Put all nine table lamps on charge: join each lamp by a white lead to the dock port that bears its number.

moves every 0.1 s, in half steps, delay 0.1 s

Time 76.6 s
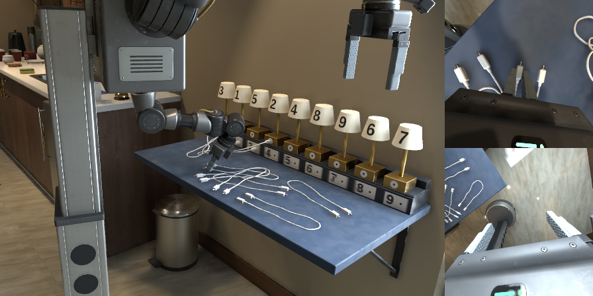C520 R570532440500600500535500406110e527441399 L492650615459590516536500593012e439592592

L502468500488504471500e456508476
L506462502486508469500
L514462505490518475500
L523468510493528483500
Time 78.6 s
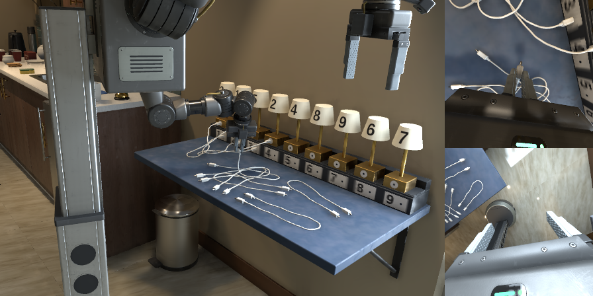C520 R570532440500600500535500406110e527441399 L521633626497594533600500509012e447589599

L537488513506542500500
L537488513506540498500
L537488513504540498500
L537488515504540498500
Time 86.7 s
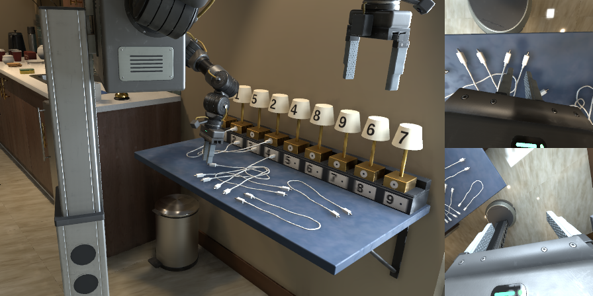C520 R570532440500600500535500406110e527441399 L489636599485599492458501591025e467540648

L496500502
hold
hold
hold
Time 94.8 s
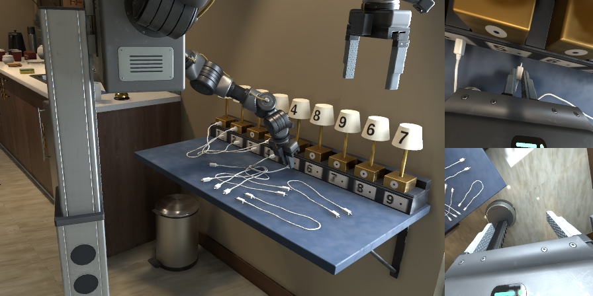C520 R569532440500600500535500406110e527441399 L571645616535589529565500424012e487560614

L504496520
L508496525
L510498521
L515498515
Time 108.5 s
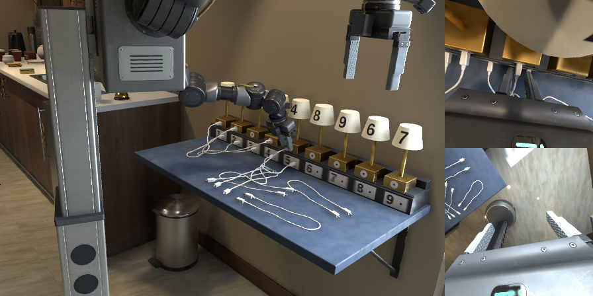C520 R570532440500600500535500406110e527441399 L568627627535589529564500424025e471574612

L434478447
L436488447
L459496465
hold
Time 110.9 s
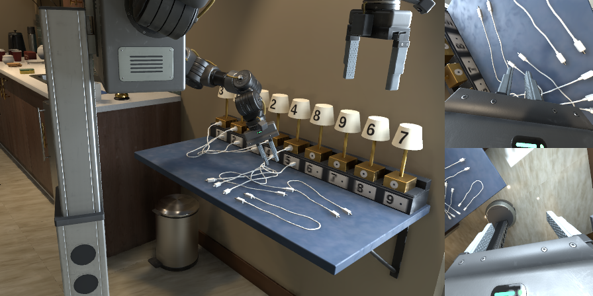C520 R570532440500600500535500406110e527441399 L543625570537591483409539514025e477557630

L349542554521590536500e507450537
L359530563515578537500e506456531
L379518562511564533500e504462524
L399510558508550529500e503468518
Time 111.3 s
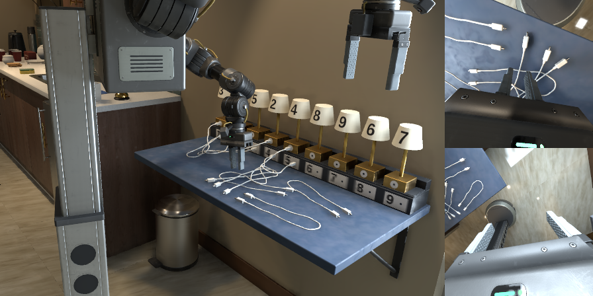C520 R570532440500600500535500406110e527441399 L514634579504599485431514571025e478547637

L426504544506534523500e503476512
L452500528503522516500e504486506
L477500514
hold
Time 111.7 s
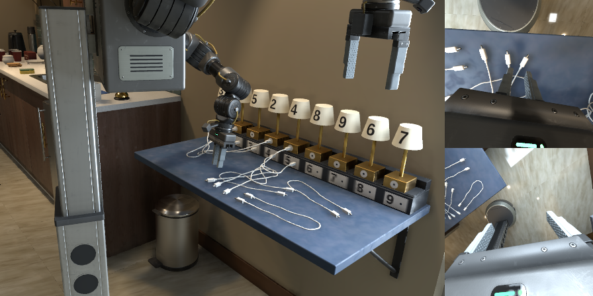C520 R570532440500600500535500406110e527441399 L498636588485598491451501587025e478542640

hold
hold
L498518500495504510503
L496538500490508519500
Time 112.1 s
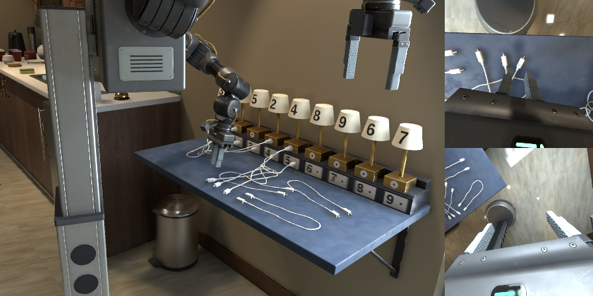C520 R570532440500600500535500406110e527441399 L497636589484598491452500588025e478542640

L494550500488510525500
L496548498488508525500
L492542497488506525500
L488536495490502521500e531516460
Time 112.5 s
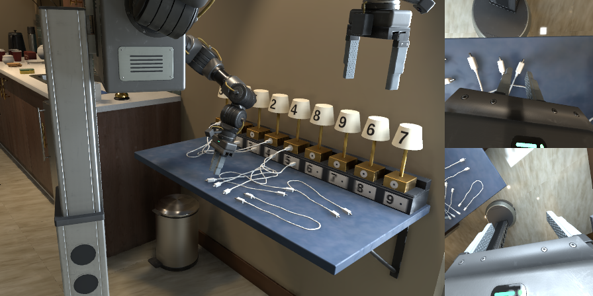C520 R570532440500600500535500406110e527441399 L497645589466593484458500591028e483548632

L488526495493502513500e524506472
L492518497e513500485
L496508500500500500500
hold
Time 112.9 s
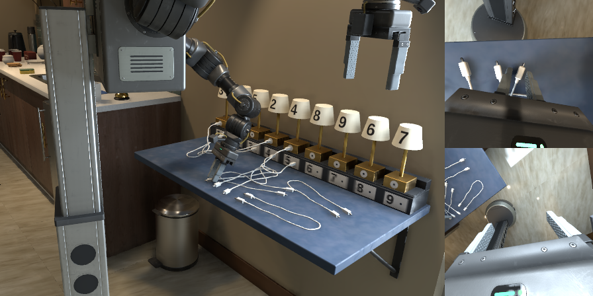C520 R570532440500600500535500406110e527441399 L495650588459589481459500591028e486548628

L500500500
L500500500500500500472
hold
hold
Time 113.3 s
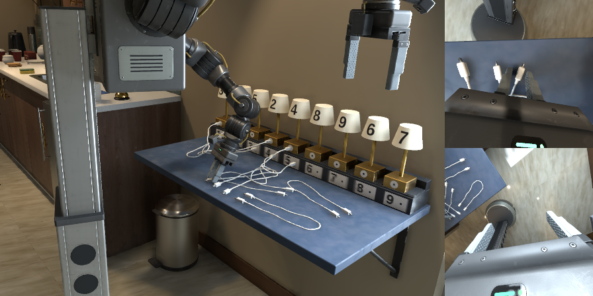C520 R570532440500600500535500406110e527441399 L494650588459589481459500591021e486548628

hold
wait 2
L500496500
L500474500500498500500
L502450504500496500500
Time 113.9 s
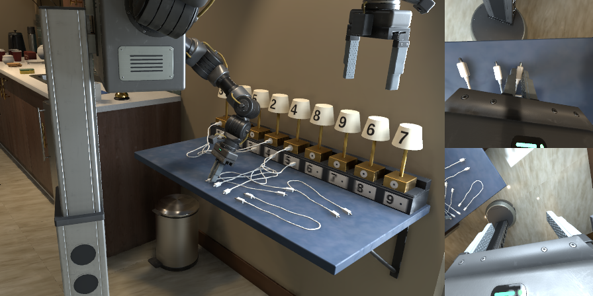C520 R570532440500600500535500406110e527441399 L494650588459589481458500591012e486548629

L505436512500484500500e489460543
L508442521500472500500e484452549
L510462527500464502500e474462546
L514480531500460502500e469480538
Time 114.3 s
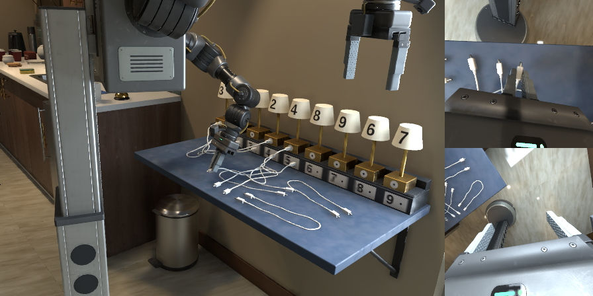C520 R570532440500600500535500406110e527441399 L495640590461589478450500586012e484541636

L511494533498458502500e461492535
L514496531500458500500
L512496531500458498500
L514494529500458498500
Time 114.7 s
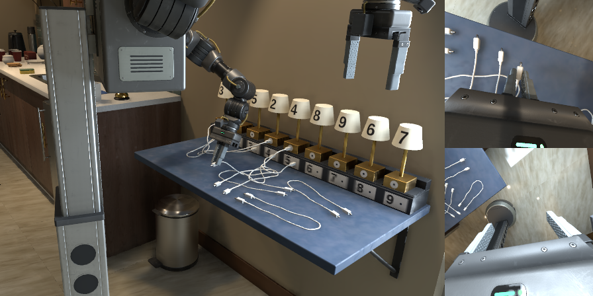C520 R570532440500600500535500406110e527441399 L498637597469589466425499567012e476538644

L514494531500458500500
L516496531500458500500
L514496531500460500500
L513496533500458500500
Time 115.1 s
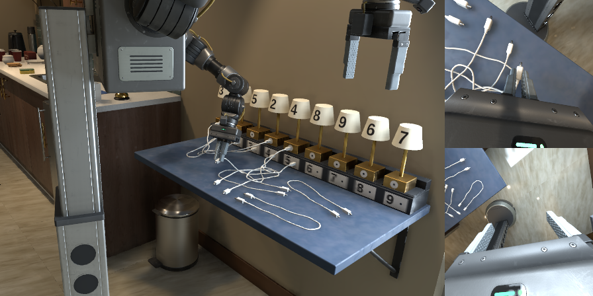C520 R570532440500600500535500406110e527441399 L501636602479589460411500546012e469538648

L513494533500458500500
L512496531500458500500
L512494531500458498500
L514496531500458498500
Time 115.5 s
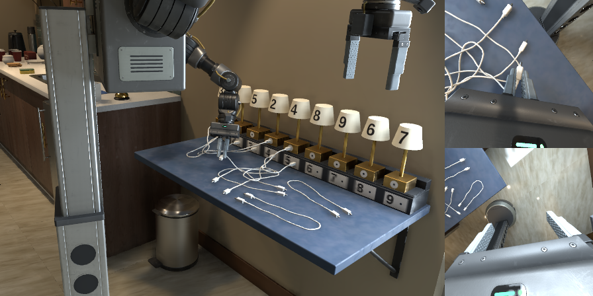C520 R570532440500600500535500406110e527441399 L503635608491589455402499519012e461537652

L514496531500460500500
L514496531500460500500
L514494531500458500500
L512494531500458500500
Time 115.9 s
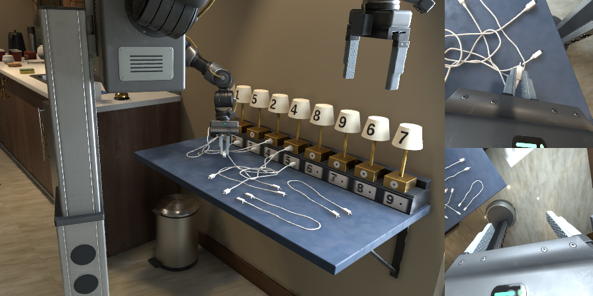C520 R570532440500600500535500406110e527441399 L506634615504589455400500491012e453537655

L512494531500458500500
L514496531500458498500
L514496531500458498500
L514496531500458500500
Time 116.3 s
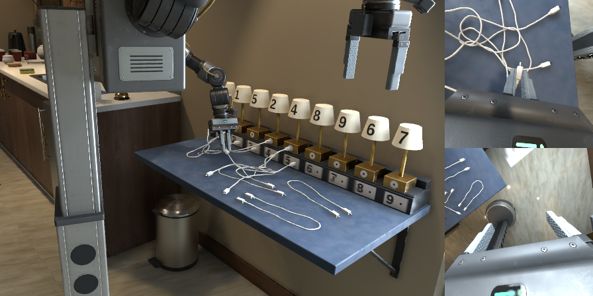C520 R570532440500600500535500406110e527441399 L509633621518589458409500459012e444537658

L514494531500458500500
L514494531500458500500
L514494531500458500500
L514496531500460500500
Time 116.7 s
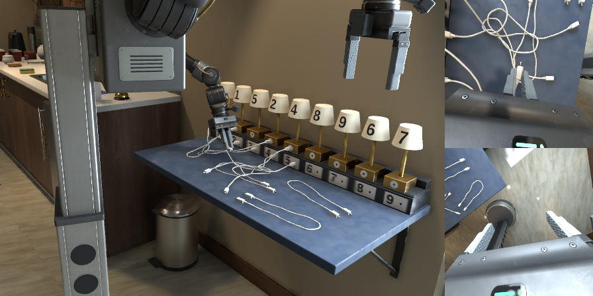C520 R570532440500600500535500406110e527441399 L512632628529589465424500435012e439537659

L514496531500460500500
L512496531500458500500
L514494531502458498500
L514494531502458498500
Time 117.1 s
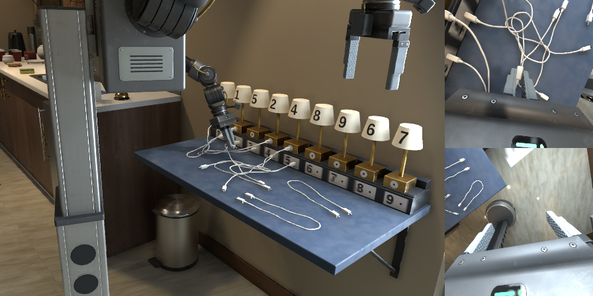C520 R570532440500600500535500406110e527441399 L514631633537589473442499419012e436537659

L514494531500460500500
L514496531500458500500
L514496531500458500500
L514494531500458500500
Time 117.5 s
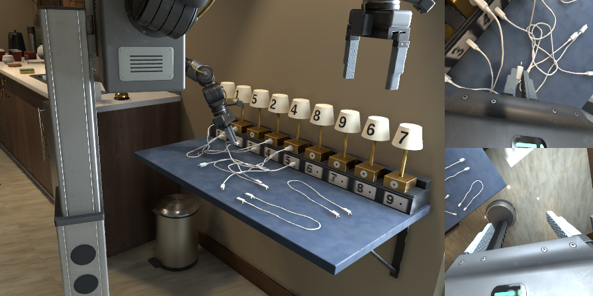C520 R570532440500600500535500406110e527441399 L517631639543589485467500405012e433538659

L514494531500458500500
L514496531502458500500
L514496531502458500500
L514494531500460500500
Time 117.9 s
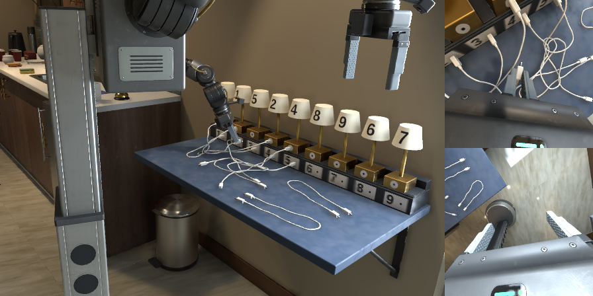C520 R570532440500600500535500406110e527441399 L520630646545589500499500400012e434539658

L514494531500458500500
L514496531500458500500e518502497
L514496529502458500500
L514494531502460500500
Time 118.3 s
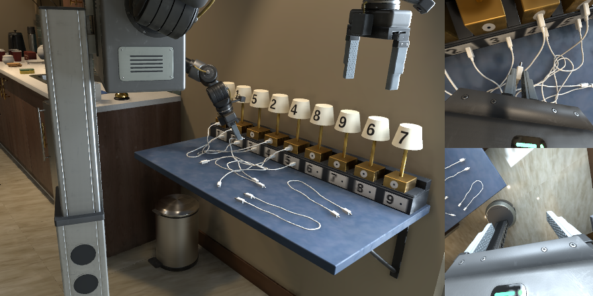C520 R570532440500600500535500406110e527441399 L522629651544589511524500403012e435540657

L512494531500460500500
L514496531500458500500
L513504533500460500500
L517514533500464500500
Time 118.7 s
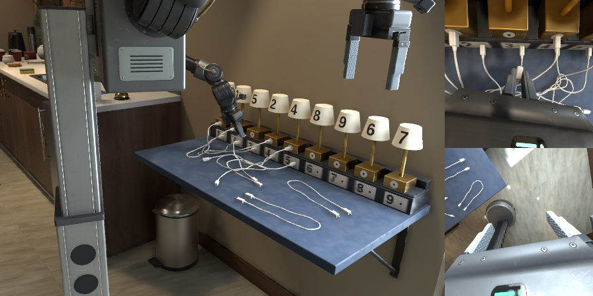C520 R570532440500600500535500406110e527441399 L525628658539589523550500414012e440542656

L525518538502476500500
L535520535
L526512524
L511504511500500500500
